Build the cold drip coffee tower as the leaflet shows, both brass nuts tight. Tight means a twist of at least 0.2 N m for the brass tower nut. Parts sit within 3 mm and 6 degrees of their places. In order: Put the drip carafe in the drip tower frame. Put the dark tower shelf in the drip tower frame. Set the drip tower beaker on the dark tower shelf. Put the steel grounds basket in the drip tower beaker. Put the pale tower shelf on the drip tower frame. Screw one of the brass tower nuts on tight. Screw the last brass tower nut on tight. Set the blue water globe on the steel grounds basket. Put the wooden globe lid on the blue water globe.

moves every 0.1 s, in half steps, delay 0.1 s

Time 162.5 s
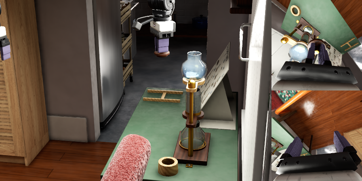C521 R367619648500600500410500544094e319580714 L521613642500600499468501595014e541502688

L585448469
L593474475
L589500482e518522510
L576514486
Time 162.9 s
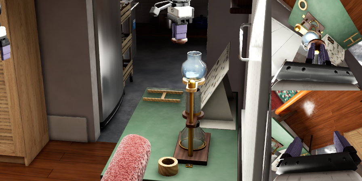C521 R367619648500600500410500544094e319580714 L537602635500600500468500595014e546501696

L550526490
L525528494
L510522499
L504512499
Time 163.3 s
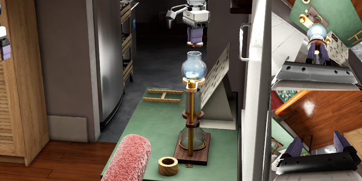C521 R367619648500600500410500544094e319580714 L549606633500600500468500595014e548507696

hold
hold
hold
L497504500
L496508501
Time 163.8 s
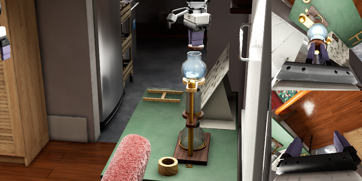C521 R367619648500600500410500544094e319580714 L549607633500600500468500595014e549508695

L494514503
L494518503
L496520501
L497518500
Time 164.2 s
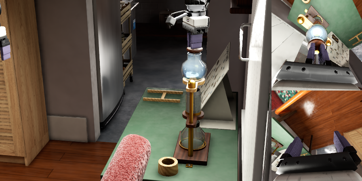C521 R367619648500600500410500544094e319580714 L548610634500600500468500595014e549509695

L499514499
L500510500
hold
hold
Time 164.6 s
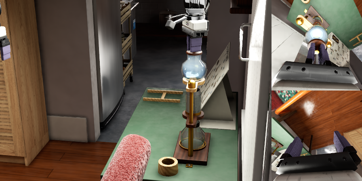C521 R367619648500600500410500544094e319580714 L548613633500600500468500595014e549511694

hold
L500500500500500500526
hold
hold
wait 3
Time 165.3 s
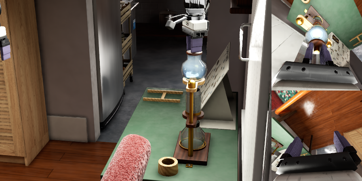C521 R367619648500600500410500544094e319580714 L548613633500600500468500595028e549511694

hold
hold
L500494500
L500486500
